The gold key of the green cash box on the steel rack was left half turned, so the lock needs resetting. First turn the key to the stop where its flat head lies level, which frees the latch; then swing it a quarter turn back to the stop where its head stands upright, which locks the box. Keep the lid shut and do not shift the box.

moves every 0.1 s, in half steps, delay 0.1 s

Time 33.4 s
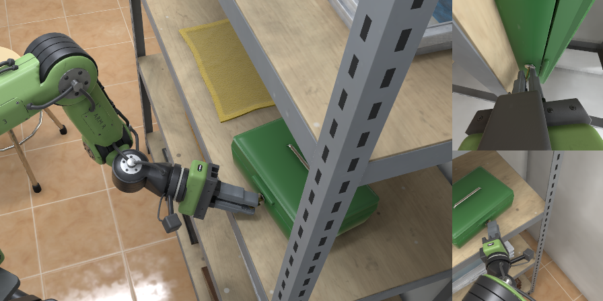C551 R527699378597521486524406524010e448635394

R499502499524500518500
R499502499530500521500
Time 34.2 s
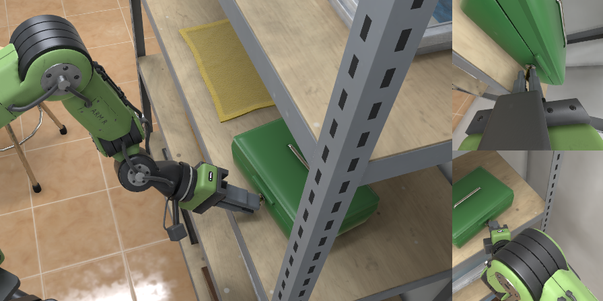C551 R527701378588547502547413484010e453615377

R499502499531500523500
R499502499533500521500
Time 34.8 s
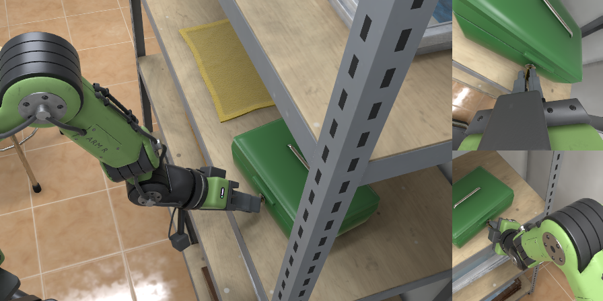C551 R527701379578559521562435455010e456607358

R499500499535512513500
R499500499534514511500
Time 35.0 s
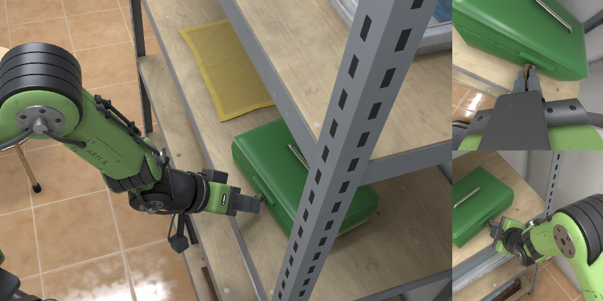C551 R527701379576560527563445445009e457606354

R499500499533516510500
R499500499533518510500
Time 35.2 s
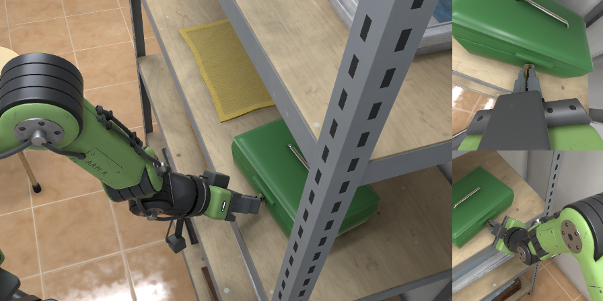C551 R527701379575559530561454435008e458607350

R499500499531518511500
R499500499530518513500
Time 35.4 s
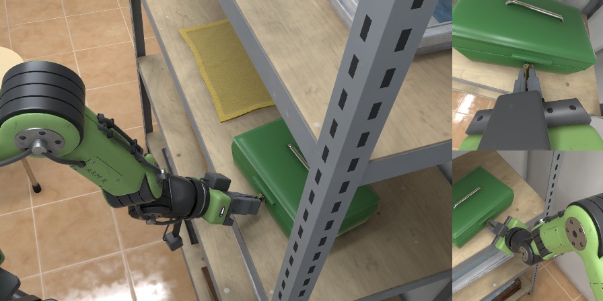C551 R527701379576557532557465426008e458608348

R499500499531518514500
R500500500533514516500
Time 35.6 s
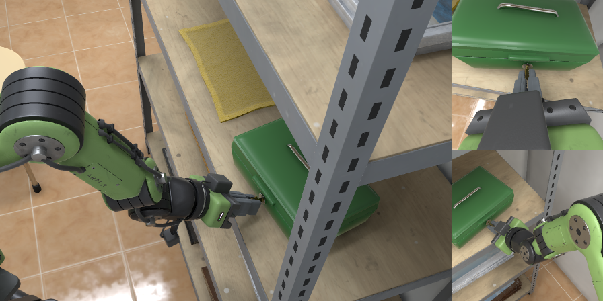C551 R527701379575557533553476419008e459608346

R499500501530510516500e506510463
R499500501525506514500
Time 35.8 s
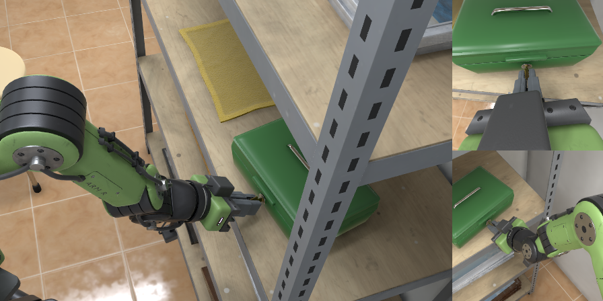C551 R527701379574557536550489414008e459609344

R497500500521502513500
hold
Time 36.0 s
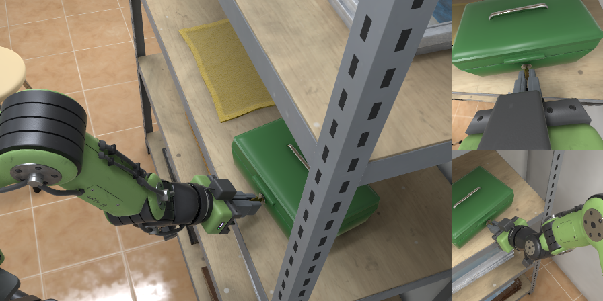C551 R527701379572557539549497413008e459610340

R499500499503500503500
hold
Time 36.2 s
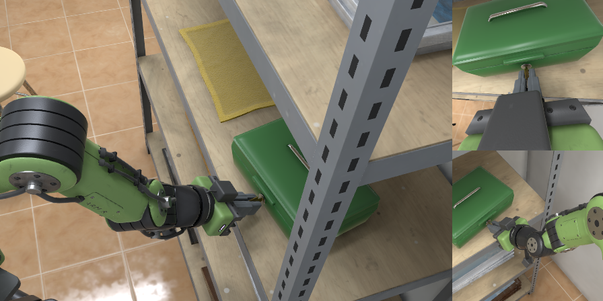C551 R527701379571557542549502413008e460610338

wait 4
R499500499500500500504
hold
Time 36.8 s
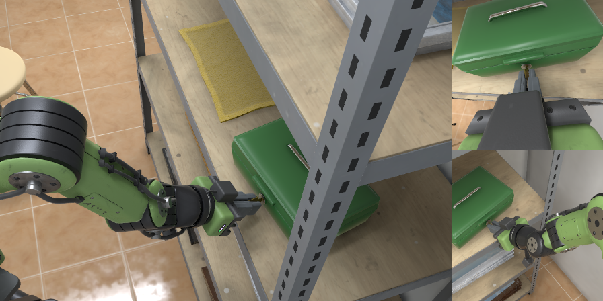C551 R527701379571557542549502413008e460610337

hold
hold
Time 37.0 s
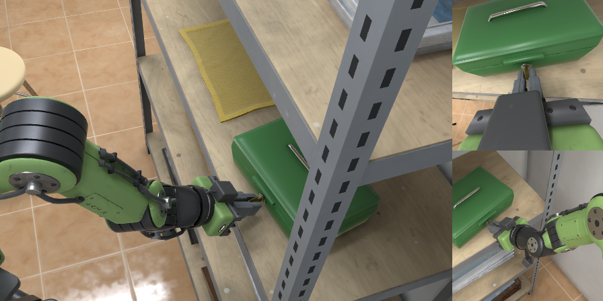C551 R526701379571557542549502413012e460611337

hold
hold
hold
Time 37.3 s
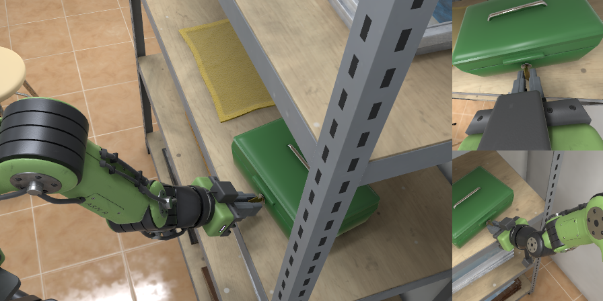C551 R527701379571557542549502413012e460611337

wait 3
R499496499500500500488
hold
hold
R499498499
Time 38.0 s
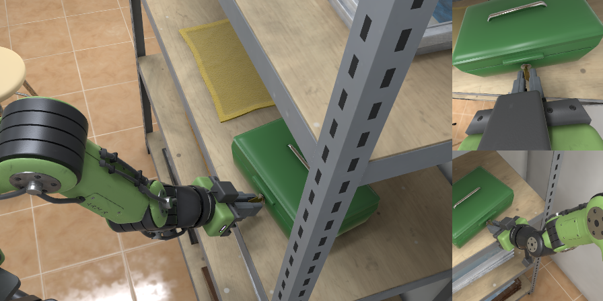C551 R527701379571557542549502413012e460611337

hold
hold
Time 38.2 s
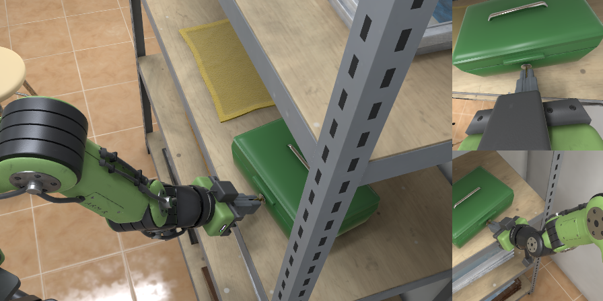C551 R527701379571557542550501413002e460611338

hold
hold
R499498499501502501512
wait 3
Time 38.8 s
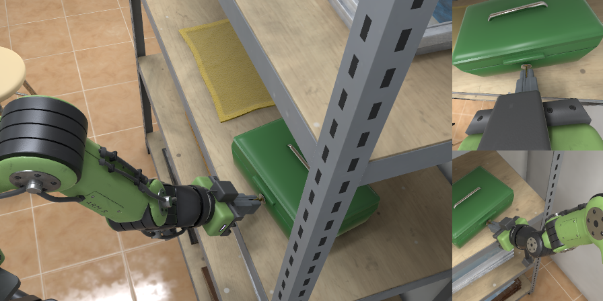C551 R527701379571557541550501413002e460611338

hold
hold
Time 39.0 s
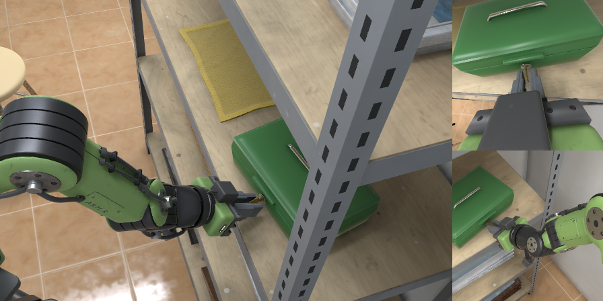C551 R527701379571558541549502413014e460611338

R492492494503500500540
R482484490503500500540
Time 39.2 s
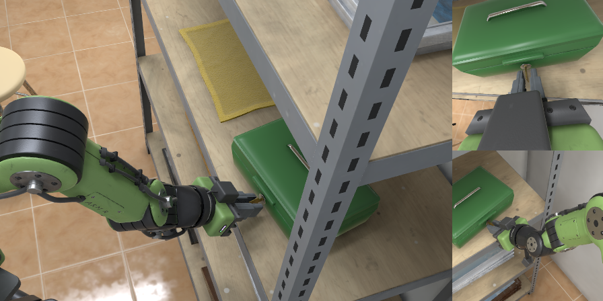C551 R527701379571558541549502413021e460611338

R469474483500500500540
R453466476500500500540
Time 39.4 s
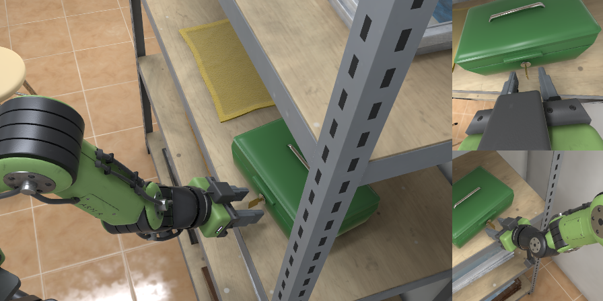C551 R524699378571557542549503413050e459609336

R443460469500500500537
R438456466
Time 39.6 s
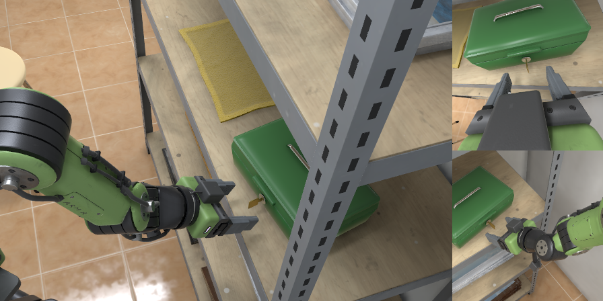C551 R519695375571557542549503413078e456605335

R439460470
R448468476
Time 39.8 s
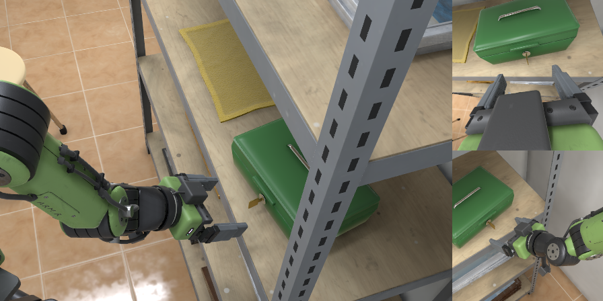C551 R512691371571557541549503413094e452599332

R463476483
R477484489
